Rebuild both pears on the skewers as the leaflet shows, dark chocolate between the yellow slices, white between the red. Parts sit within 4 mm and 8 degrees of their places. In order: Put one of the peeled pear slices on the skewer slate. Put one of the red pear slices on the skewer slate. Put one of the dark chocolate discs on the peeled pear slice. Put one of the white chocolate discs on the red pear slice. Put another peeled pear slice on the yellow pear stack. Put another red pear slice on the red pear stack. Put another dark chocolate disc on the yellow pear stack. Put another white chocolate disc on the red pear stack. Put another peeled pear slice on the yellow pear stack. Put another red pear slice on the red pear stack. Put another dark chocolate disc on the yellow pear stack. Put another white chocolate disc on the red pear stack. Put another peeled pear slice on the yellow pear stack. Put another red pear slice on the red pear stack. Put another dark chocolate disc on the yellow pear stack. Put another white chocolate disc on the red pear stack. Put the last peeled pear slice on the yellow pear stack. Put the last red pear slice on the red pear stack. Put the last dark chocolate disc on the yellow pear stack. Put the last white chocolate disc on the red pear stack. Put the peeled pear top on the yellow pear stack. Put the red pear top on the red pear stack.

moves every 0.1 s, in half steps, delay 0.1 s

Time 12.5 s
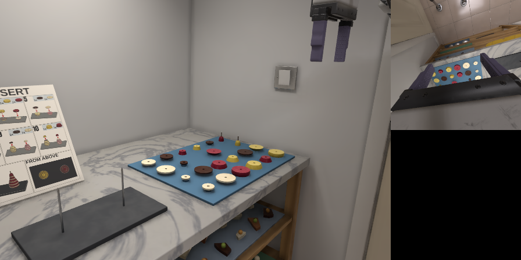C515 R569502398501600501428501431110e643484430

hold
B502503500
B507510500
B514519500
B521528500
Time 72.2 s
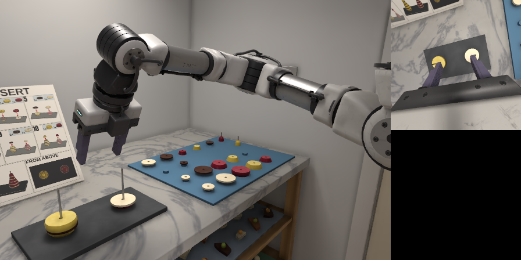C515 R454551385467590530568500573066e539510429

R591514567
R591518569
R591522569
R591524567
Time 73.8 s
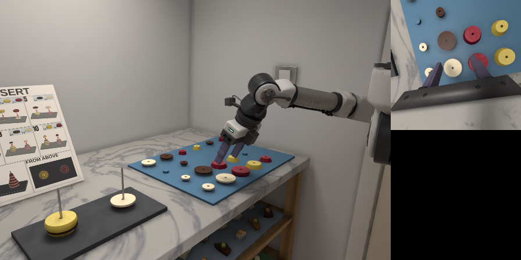C515 R527574442468590530568500573066e637537425

R542530529
R527524518
R511514509
R504504504
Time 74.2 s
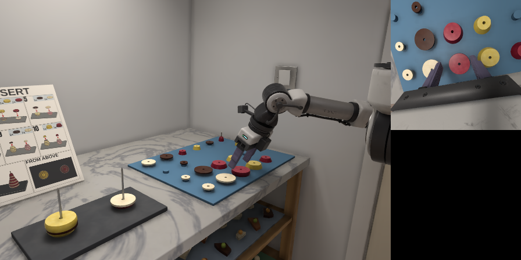C515 R535579447468590530568500573066e643540420

hold
hold
hold
R500508500
R502518500
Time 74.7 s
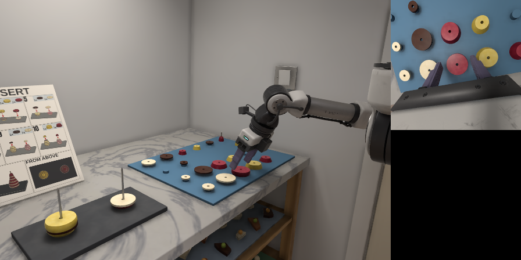C515 R535579448468590530568500573066e643540420

R502524500
R500524500e500518496
R500518500e500518496
R500510502
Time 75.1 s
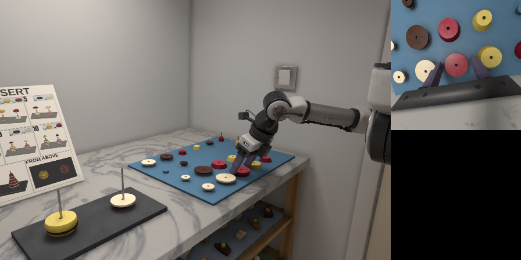C515 R535584448468590530568500573066e643544419

hold
hold
R500500498500500500479
hold
hold
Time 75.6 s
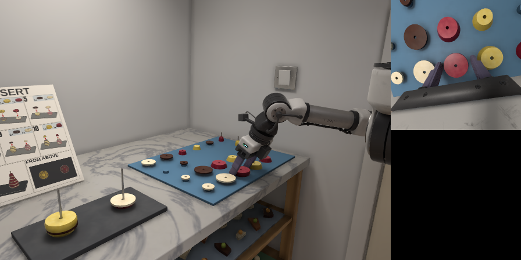C515 R535585448468590530568500573066e643544419

hold
hold
hold
hold
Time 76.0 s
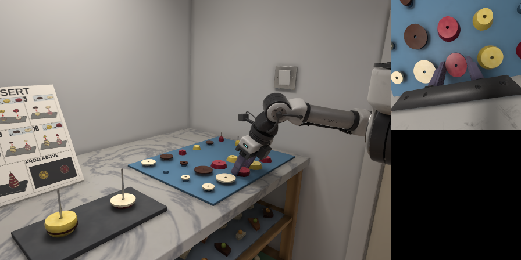C515 R535585448468590530568500573047e643544419

hold
R500484500
R498466500
R489446493
R473434482
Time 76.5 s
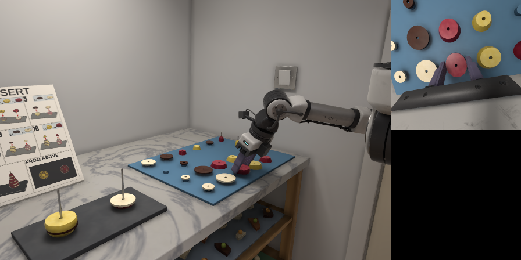C515 R535582448468590530568500573046e643542419

R447436466
R428446452
R414458443
R410464441
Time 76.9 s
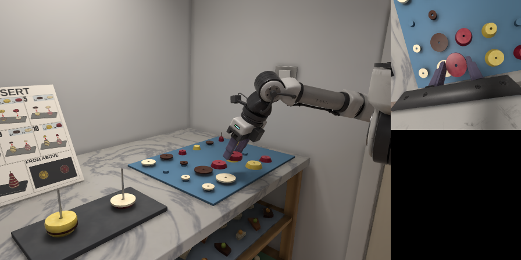C515 R526569441468590530568500573046e634534428

R408468441
R409474439
R407476438
R407478438
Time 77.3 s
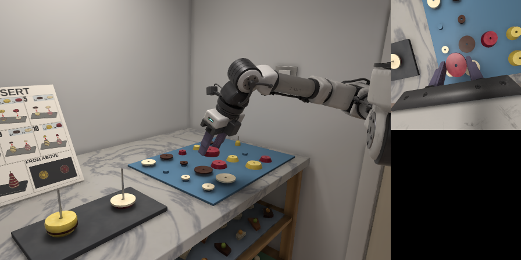C515 R508563429468590530568500573046e611526439

R407480438
R407484438
R407486438e376482500
R407486438
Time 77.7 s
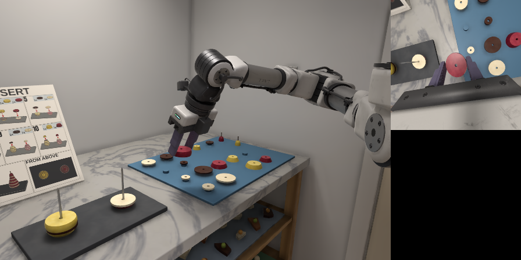C515 R489559416468590530568500573046e586519442

R409488439
R411490439
R420496446
R433500455
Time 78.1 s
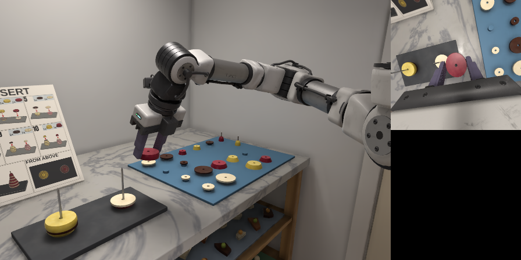C515 R470556403468590530568500573046e561515439

R452504468
R470506480
R487504491
R496502498
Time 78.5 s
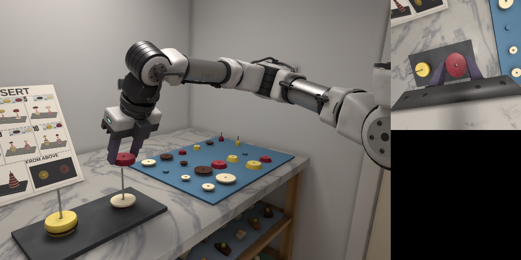C515 R459557396468590530568500573046e548514434

hold
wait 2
R498508500
R498516500
R498524500
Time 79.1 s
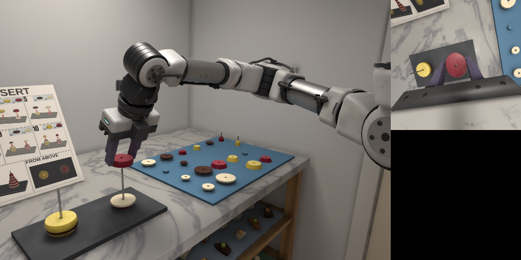C515 R459557396468590530568500573046e548515434

R500528500
R500540500
R500554500
R500566500
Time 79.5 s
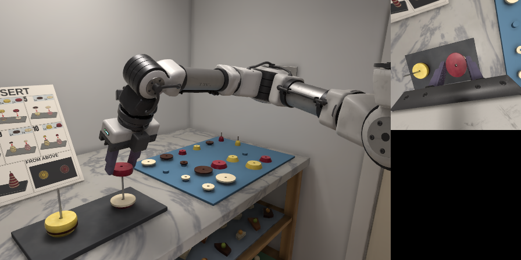C515 R459563396468590530568500573046e548517435

R500568500
R500554500
R500538500
R500520500
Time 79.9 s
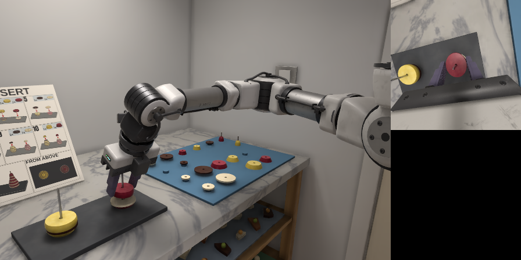C515 R459576396468590530568500573046e548524435

R500508500500500500521
R500502500
hold
hold
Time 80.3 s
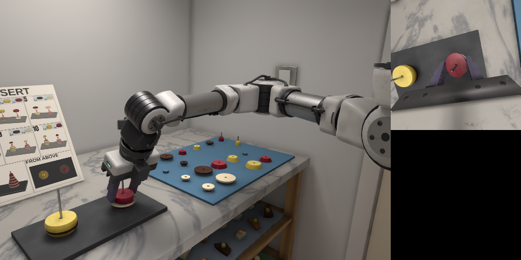C515 R459579396468590530568500573053e548525435

hold
hold
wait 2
R500484500
R500462500
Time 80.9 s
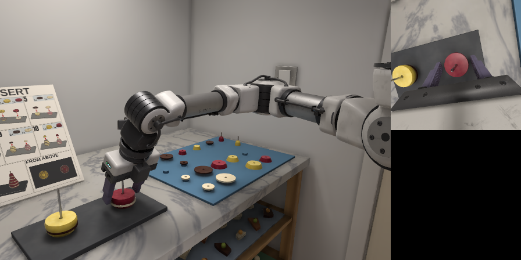C515 R459578396468590530568500573067e548525435

R500428500
R502406502
R513402515
R528414530
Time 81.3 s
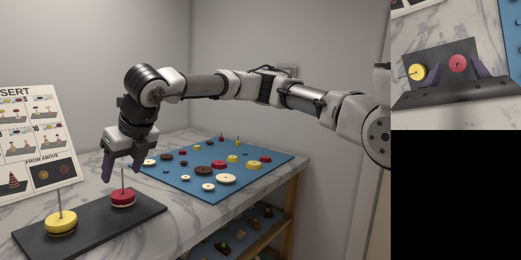C515 R459564396467590530568500573067e548519435

R552446554e567488521
R570478574
R580510585
R580526585
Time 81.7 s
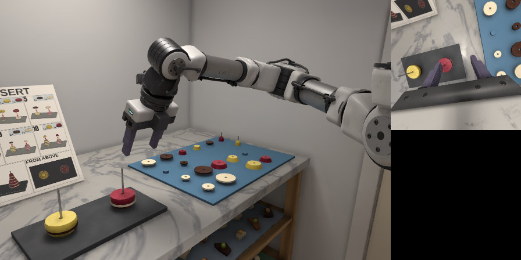C515 R470554408468590530568500573067e561515439

R578536582
R576542580
R576546578
R574550578
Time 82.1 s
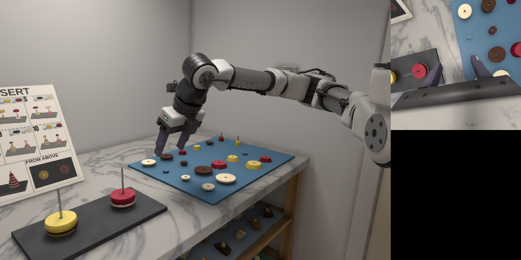C515 R486562425468590530568500573067e584521443

R572552576
R570554574
R563552565
R552546554
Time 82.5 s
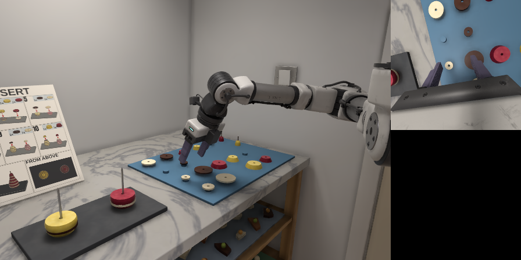C515 R500573440468590530568500573067e605529440

R535536537
R522528524
R509514511
R504506504
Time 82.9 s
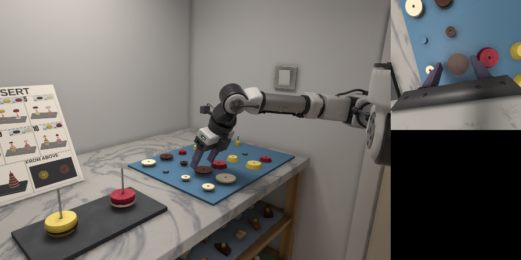C515 R507580447468590530568500573067e615534437

hold
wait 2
R500504500
R500512498
R502518498
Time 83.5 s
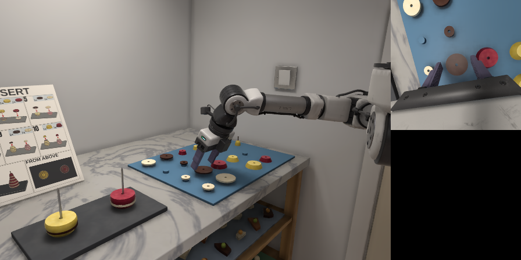C515 R507580448468590530568500573067e616534437

R502518500
R500512500
R498506500
hold
